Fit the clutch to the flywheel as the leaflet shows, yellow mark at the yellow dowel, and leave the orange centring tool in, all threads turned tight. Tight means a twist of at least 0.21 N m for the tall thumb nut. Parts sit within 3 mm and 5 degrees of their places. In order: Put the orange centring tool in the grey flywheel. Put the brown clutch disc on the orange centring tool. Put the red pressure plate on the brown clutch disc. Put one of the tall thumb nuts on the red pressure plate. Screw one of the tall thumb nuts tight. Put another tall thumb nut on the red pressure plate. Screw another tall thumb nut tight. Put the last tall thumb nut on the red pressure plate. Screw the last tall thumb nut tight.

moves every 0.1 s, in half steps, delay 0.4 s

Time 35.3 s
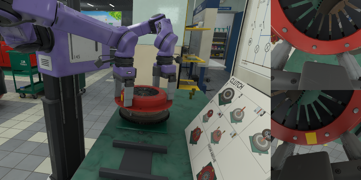C517 R489557403497600500542501409094e421480361 L531557422502600500458501591094e530482504

R524484611499544493500e561468571 L485490542501542504500
R527484602499540493500e557470573 L483492539501540504500
R526488587497534494500e550478566 L481496538500532503500
R525496571499526496500e543486558 L478502535501524504500
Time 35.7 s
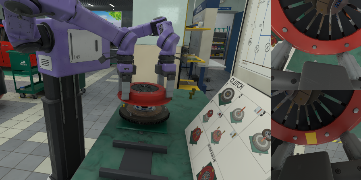C517 R489557421497600500519501402094e430474368 L534557429502600500481501598094e533484512

R525506551 L477514531501514504500
R524518533 L477524525
R522528517 L476534515
R521534507 L474540508
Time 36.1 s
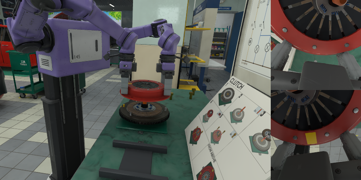C517 R490558435498600501500501400094e439470379 L536557435502600499501501600094e534486519

R520538500e520522509 L472544503
R518540499e518524507 L472546500
R520538497e517524506 L472542500
R520532497e515520507 L472538500
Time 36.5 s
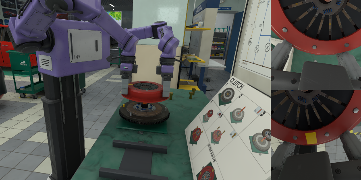C517 R491562444497600501491501400094e444471384 L536562440501600499509501600094e535489523

R521522496e511514506 L473528498
R520512497e508508506 L472518500
R521502496e504504504 L473508498
hold
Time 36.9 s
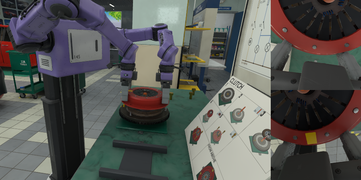C517 R491570445497600501491501400094e448475385 L536570440501600499509501600094e535492522

hold
hold
hold
R520486497496502493500 L472490500500500503500
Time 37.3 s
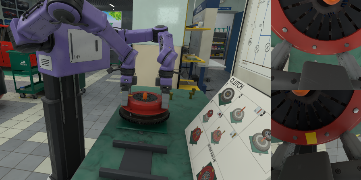C517 R491575445497600501491501400094e449478385 L536575441501600499509501600094e536495521

R520488497 L470492498499500501500
R520492497 L470496498
R521494496496502493500 L472500500
R521498496 L472504500
R521500496 L473506498
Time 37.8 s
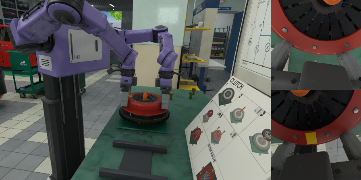C517 R491576445497600501491501400094e449478386 L536576441502600499509501600094e536495521

R521502496 L473508498
R521504496 L472508500
R521502496 L472506500
R520502497 L472506500
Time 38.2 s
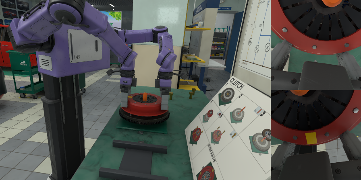C517 R491577445498600500491500400094e450478386 L536577441503600498509502600094e536495521

R521500496 L472506500
R521498496 L475506500e501510499
R518498496e503506500 L475504500
R518496496 L477504500
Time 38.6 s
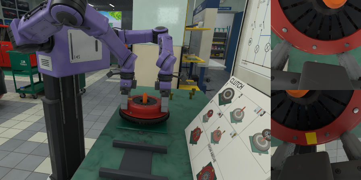C517 R491580445498600500491500400094e451479387 L536580440503600498509502600094e536496521

hold
hold
hold
R509498497 L487502501
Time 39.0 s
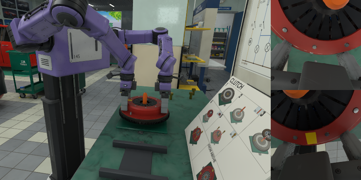C517 R491581445499600500491499400094e451480387 L536581440503600498509501600094e536498521

R500500500 L496502501
R494500500 L503502500
R490496501 L507498499
R490480501 L508478500
R493458499 L508452503500496500500
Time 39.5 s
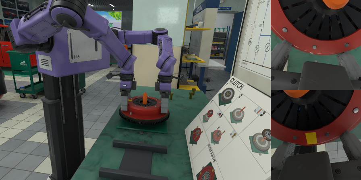C517 R491581445500600500491499400094e451481387 L536581440502600498509501600094e536498521

R492430486e468460478 L511430523500468500500
R486410472e451452464 L515422547500436500500
R475406443e428450444 L523436578501408501500
R464416420e413458431 L529456598501394501500
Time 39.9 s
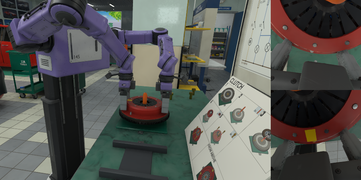C517 R490580445500600499490499400094e451480387 L537580440501600499509501600093e536498521

R457434399500500500500e399470420 L534478612501388501500
R452448388e391482420 L537492618500386503500
R449462379500500500500e383492421 L538498619500386503500
R448470378e379502425 L537502621500386503460
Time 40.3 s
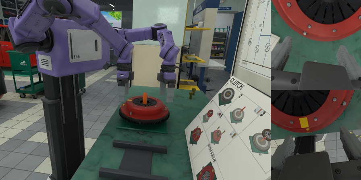C517 R487567440501600499490499400094e444473383 L540569448501600499477501597093e535492527

R446476376e378512432 L537504621501386501460
R445480375e375520441 L537508621501384501467
R446484374e373528448 L537510621501384501500
R446488374 L537512621500384503500
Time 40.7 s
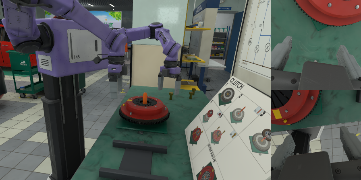C517 R480559423502600499490500400094e428469370 L546567466501600499425501567093e532489544

R446492374 L537514621499386501500
R445494372 L537518621500386500500
R445496375500500500500e381552482 L537526621500386500500
R446498379e391556489 L536534616500388500500
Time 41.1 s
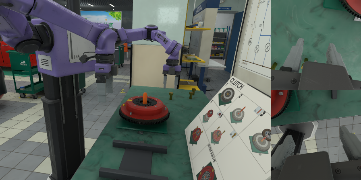C517 R472556403502600500490500400094e409471360 L551568484500600499401500511049e526492560

R452500391e411554495 L533544605500408500500
R460500405e429546499 L529550589501432501500
R470500426e450536501 L521550564501460501500
R478502446 L512544538
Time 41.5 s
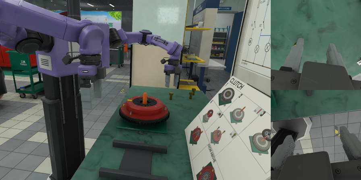C517 R464554384502600500490500400094e389478355 L557571503501600498412500453049e517500573

R485502467 L505530520
R492502483 L501516507501498499500
hold
hold
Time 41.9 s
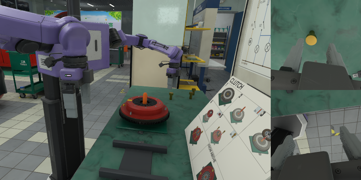C517 R459554371502600500490501400094e376486355 L561577515501600498434499425049e509507580

hold
L500514503
L499526504501500501500
L499536504
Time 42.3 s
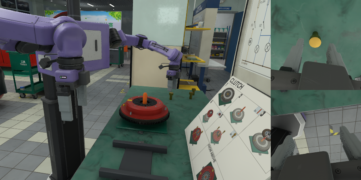C517 R457554367502600500490500400094e374488355 L562581517501600499436500423049e509508581

L499536501
L499532501
L500524500
L500514500
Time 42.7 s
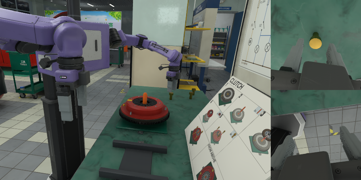C517 R457554367502600500490500400094e374488355 L562583517501600499436500423049e509508580

hold
hold
hold
L500500500500500500460
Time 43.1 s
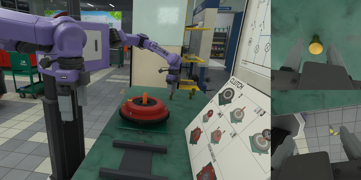C517 R457554367502600500490500400094e374488355 L562588518500600500436500423049e511507579

L500500500500500500460
L500500500500500500460
L500500500500500500490
L500500500500500500490
L500500500500500500490
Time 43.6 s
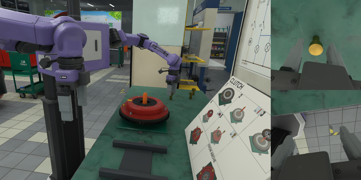C517 R457554367502600500490500400094e374487355 L562589518500600500436500423043e511507579

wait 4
L500478500500498500500
L497452497500494500500
L490416490500484500500
L479392481500472500500
L461384466501462501500
L443388450501456501500
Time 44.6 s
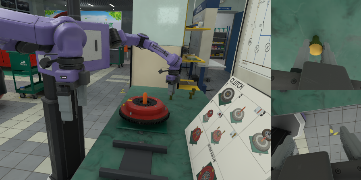C517 R457554367502600500490500400094e374488355 L562589518500600500436500423026e511507579

L423404433500454503500
L409424421500454500500
L399446411499454501500
L392464404500454500500
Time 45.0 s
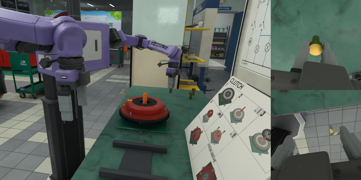C517 R457554367502600500490500400094e374487355 L559574515501600500446500416026e508508581

L388480403500452503500
L387490401500452503500
L387496401499452501500e557436430
L387500401499454501500
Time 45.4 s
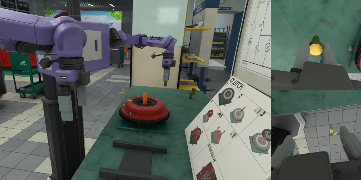C517 R457554367502600500490500400094e374487355 L547561504501600500468500405026e510506580

L387502401499454501500
L388506405499456501500
L398508413499464501500e547436382
L410512425499474501500
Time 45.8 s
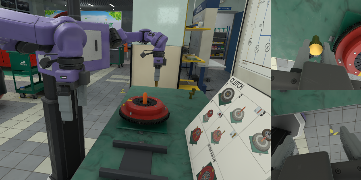C517 R457554367502600500490500400094e374487355 L530559489500600500493500400026e518496572

L433514443
L452516460
L472512477
hold
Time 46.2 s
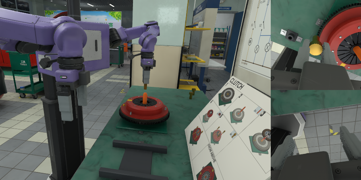C517 R457554367502600500490500400094e374487355 L516559476501600500514500401026e527485555

L493502496499500501500
hold
hold
L500500500
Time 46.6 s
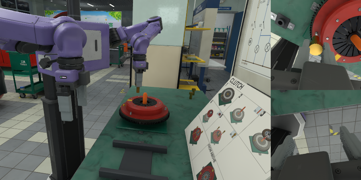C517 R457554367502600500490500400094e374487355 L505562467500600500522500402026e530480543

L500502500
L501508501
L503514503
L503524503501500499500
L501528501
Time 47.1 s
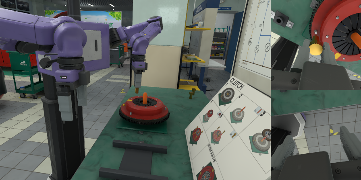C517 R457554367502600500490500400094e374487355 L504562466500600499522500402026e530480542

L500530500
L500528500
L500526500
L500524500e507516496
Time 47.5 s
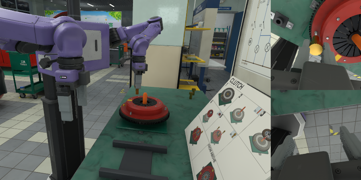C517 R457554367502600500490500400094e374487355 L504564467500600500522500402026e530481542

L500520500
L500518500
hold
hold
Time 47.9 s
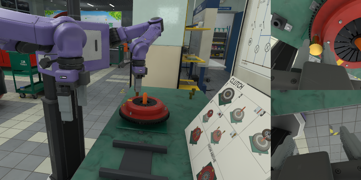C517 R457554367502600500490500400094e374487355 L504569467500600500522500402026e531482540

hold
hold
L503500500
hold
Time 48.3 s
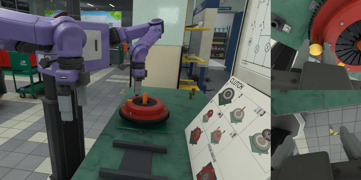C517 R457554367502600500490500400094e374487355 L504571466500600500522500402026e532484539

hold
hold
L500500500
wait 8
L500502500500548500504
L501504501500598500500e504522507
L501504501500640500500
L501504501500656500500e506534514
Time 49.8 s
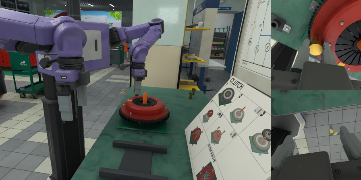C517 R457554367502600500490500400094e374487355 L504571466500600500522500402026e532484539

L501504501500662500500
L501504501500664500500e504532510
L501504501500666500500
L501504501500666500500e503530506
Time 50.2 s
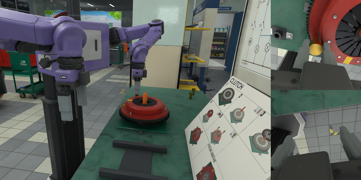C517 R457554367502600500490500400094e374487355 L504571466500600500484500401026e533486540

L501504501500668500500
L501504501500666500500e503530511
L501504501500666500500
L501504501500666500500e501528507
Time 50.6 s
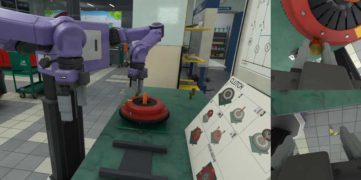C517 R457554367502600500490500400094e374487355 L504571466500600500415500448026e533490541

L501504501500666500500
L501504501500666500500e501524507
L501504501500666500500
L503504500500668500500e501524507
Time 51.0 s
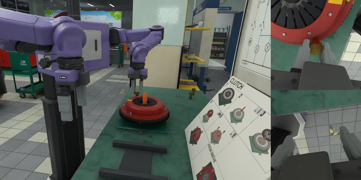C517 R457554367502600500490500400094e374487355 L504571466500600500406500533026e533494542

L503504500500668500500
L503504500500666500500e500528506
L503504500500666500500
L503504500500666500500
